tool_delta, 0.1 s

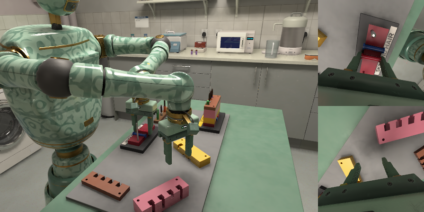R 45 393 546, 0 100 0, -84 -1 -54, 62. L -77 421 760, 0 100 0, -92 0 39, 53. Base. Camera 468, -1 39 92, 100 3 0

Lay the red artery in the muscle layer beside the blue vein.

R500500500 L499500501501501500516
